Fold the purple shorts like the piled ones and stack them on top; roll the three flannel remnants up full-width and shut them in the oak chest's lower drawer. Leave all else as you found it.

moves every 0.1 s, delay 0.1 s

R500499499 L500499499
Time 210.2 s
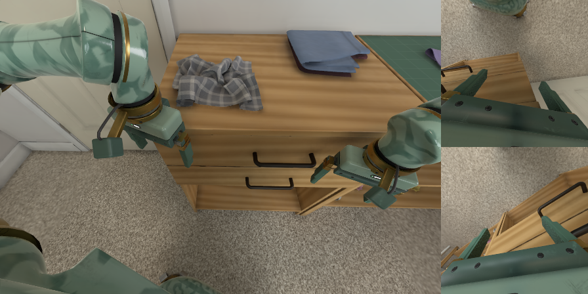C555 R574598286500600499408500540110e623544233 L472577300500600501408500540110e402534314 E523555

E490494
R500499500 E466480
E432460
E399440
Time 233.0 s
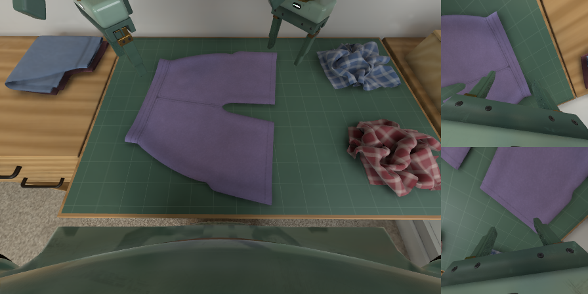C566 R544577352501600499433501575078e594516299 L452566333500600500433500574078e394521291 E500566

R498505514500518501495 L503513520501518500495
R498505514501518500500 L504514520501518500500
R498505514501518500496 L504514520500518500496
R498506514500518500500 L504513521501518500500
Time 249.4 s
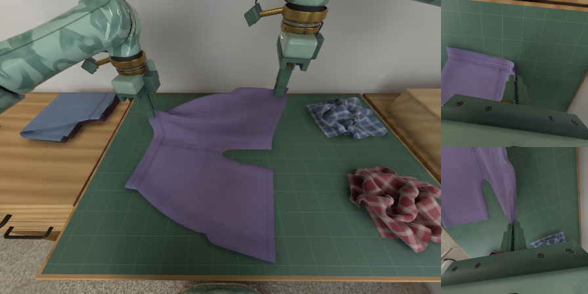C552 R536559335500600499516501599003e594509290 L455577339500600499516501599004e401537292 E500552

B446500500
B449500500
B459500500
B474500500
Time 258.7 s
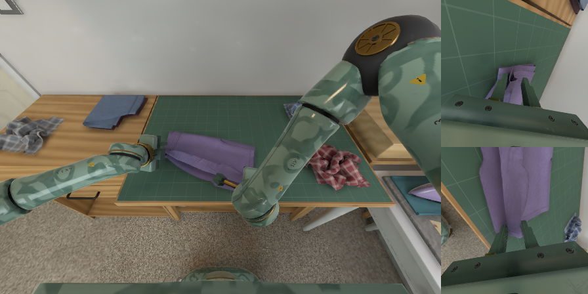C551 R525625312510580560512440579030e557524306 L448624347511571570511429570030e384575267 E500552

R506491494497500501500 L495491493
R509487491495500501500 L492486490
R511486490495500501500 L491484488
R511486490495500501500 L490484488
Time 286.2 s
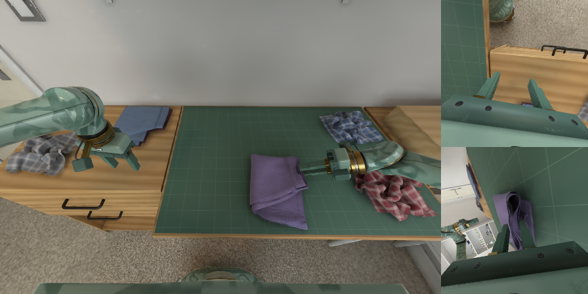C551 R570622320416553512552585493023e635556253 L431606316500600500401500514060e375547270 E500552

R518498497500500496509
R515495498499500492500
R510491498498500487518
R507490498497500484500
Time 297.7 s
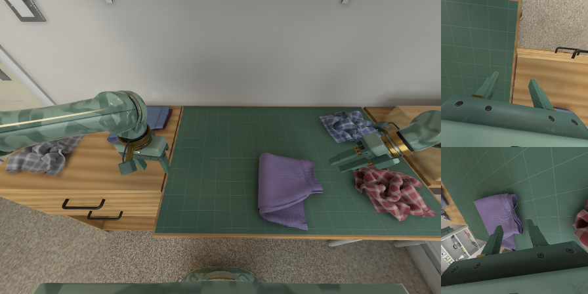C551 R593613319443582506581557491050e638546247 L456608315500600500401500514063e387549285 E500552

L549503498500500500503e538508527
L549503498e541507525
L549504498
L548503498
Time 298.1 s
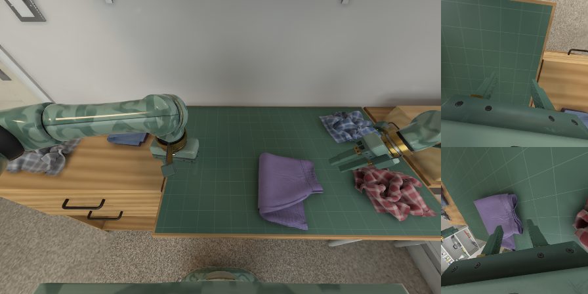C551 R593613319443582506581557491050e638546247 L476609314499600500401499514066e404552297 E500552

L549503498500500499503
L549503498
L549503498
L548503499e547505507
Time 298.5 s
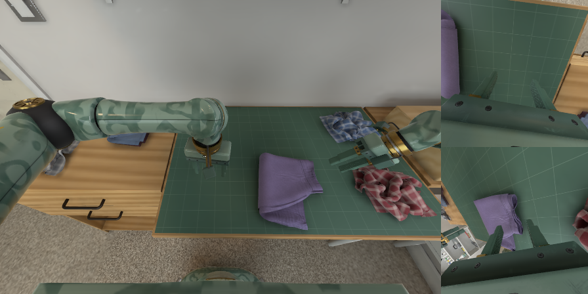C551 R593613319443582506581557491050e638546247 L497611313500600499401500514069e423552305 E500552

L548503499501500500500e547506504
L544504498501500498500
L538506498500500496500
L533507499500500495500
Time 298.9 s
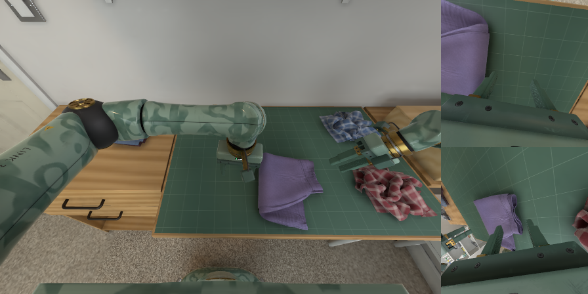C551 R593613318443582506581557491050e638546247 L516613312501600499401501514069e442554307 E500552

L532507499500500494500
L532506499500500494500
L533507499500499494500
L532507499500499495500
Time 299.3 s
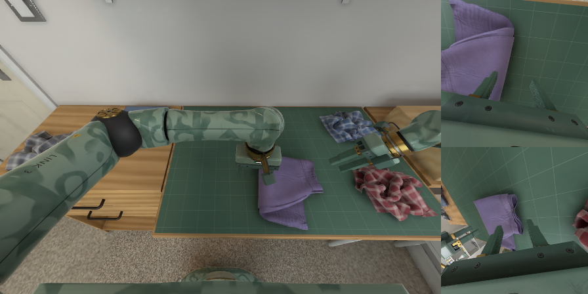C551 R593612318443582506581557491050e638546247 L530616312508600498401508513069e453558305 E500552

L531507498500499495500
L523509499500500496500
L510513500
L501516501
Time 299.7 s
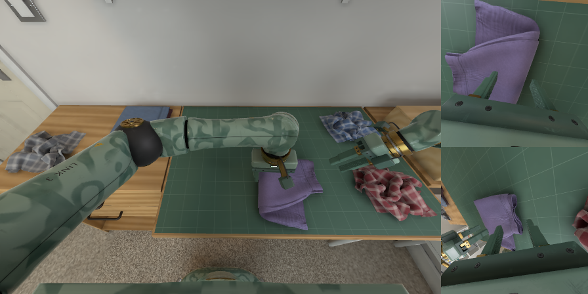C551 R593612319443582506581557491050e638546247 L541619311513599498402513513069e462561302 E500552

L499517500
L499516500
L499516500
L499511500
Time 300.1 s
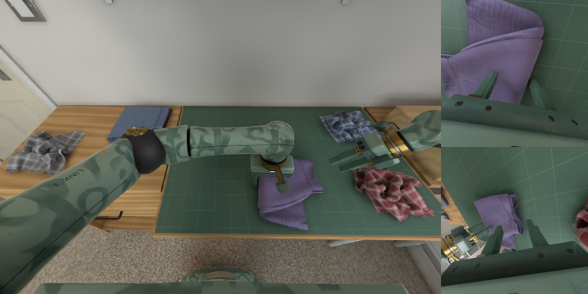C551 R593612318443582506581557491050e638546247 L541627311513599498402513512069e463565300 E500552

L500505500
hold
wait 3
L500501500
hold
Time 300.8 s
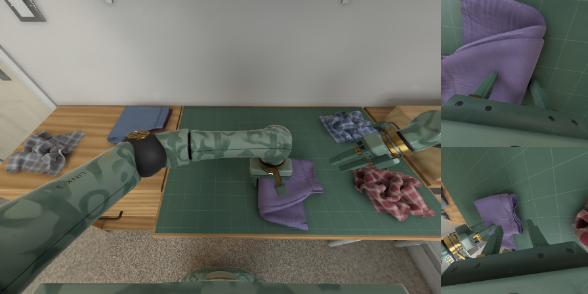C551 R593612318443582506581557491050e638546247 L541629311513599498402514513069e463567299 E500552

hold
hold
L499501499
hold
L500501500
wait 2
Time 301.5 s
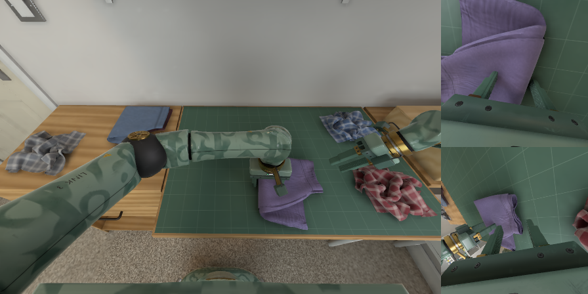C551 R593612319443582506581557491050e638546247 L541629311513599498402514512069e463567299 E500552

L501501500500500499494
L503501499
L504501499500500500494
L505501499
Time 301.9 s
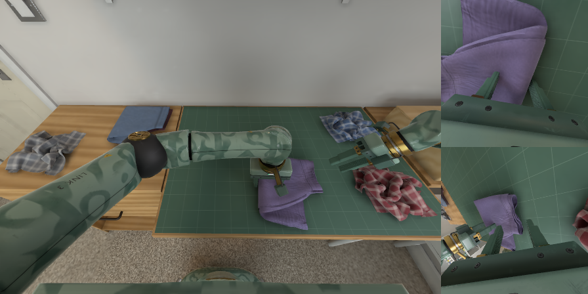C551 R593612319443582506581557491050e638546247 L542629311514599498402514512058e463568299 E500552

L505501499500500500494
L504501499
L504501499501500500494
L505500499
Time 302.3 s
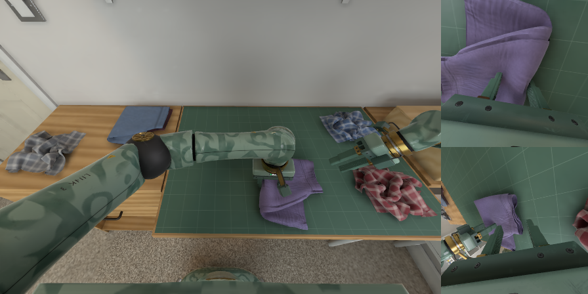C551 R593612319443582506581557491050e638546247 L544630311514599498402514512046e466567298 E500552

L504501499500500500494
L504501499
L504501499500500500494
L505501499
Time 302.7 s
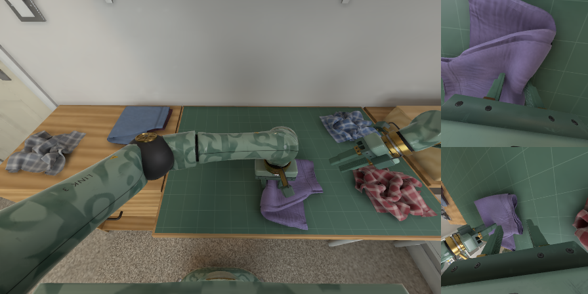C551 R593612319443582506581557491050e638546247 L546629311514599498402514512035e467567298 E500552

L504501499500500500494
L504501499
L503502500500500500494
hold
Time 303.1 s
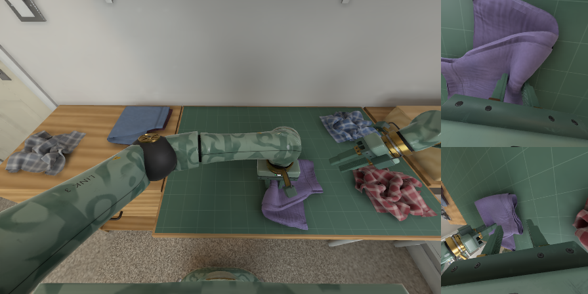C551 R593612319443582506581557491050e638546247 L547629311514599498402514513025e469567297 E500552

L500502499500500500494
hold
L500502499500500500494
hold
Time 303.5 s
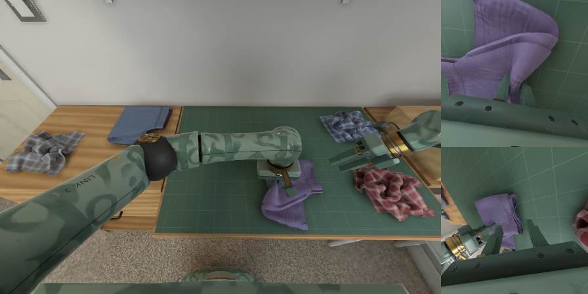C551 R593612319443582506581557491050e638546247 L547629311514599498402514513017e469567297 E500552

L501503499500500501494
hold
L501503499499499500496
L500503499
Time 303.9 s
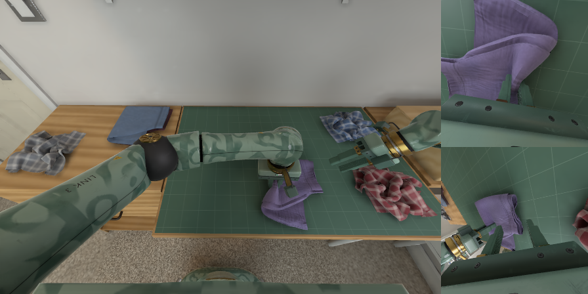C551 R593612319443582506581557491050e638546247 L547629311513599499402514513013e469567297 E500552

L500503499500500500496
L500503499500500500504
hold
hold
L501493499
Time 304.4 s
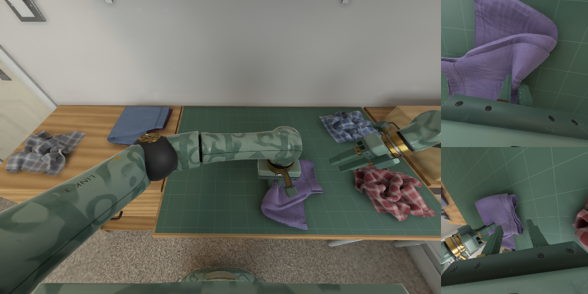C551 R593612319443582506581557491050e638546247 L547629311514599498402514512013e469567297 E500552

L502483499
L502477499500500500504
L501476499
L501475499
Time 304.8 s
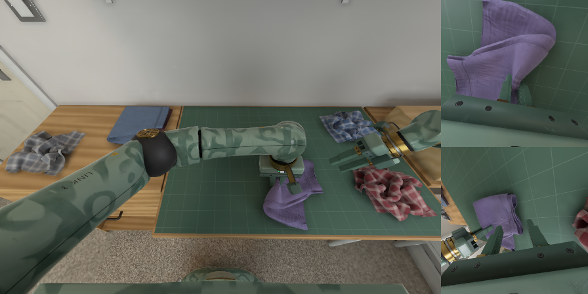C551 R593612318443582506581557491050e638546247 L548624310514599498402514512012e469564298 E500552

L502475500
L503475499499499497500
L504476499499498495500
L504476500499498493500
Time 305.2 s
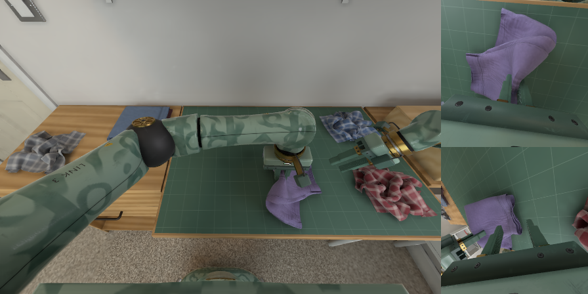C551 R593612318443582506581557491050e638546247 L549613310515599498402516512012e469559300 E500552

L504476500499498493500
L504476500499497493500
L504476499500497493500
L504475499500498492500e492498503
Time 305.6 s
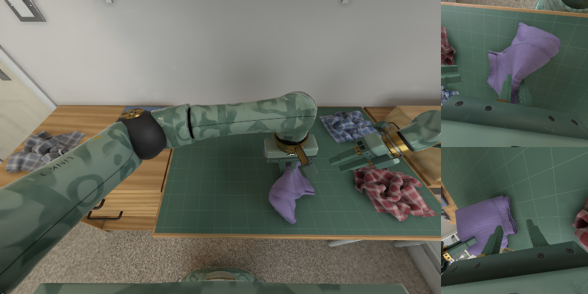C551 R593612318443582506581557491050e638546247 L551604311525597497404525508012e465556302 E500552

L504477500499498493500
L502485500
L501494499500499498500
hold
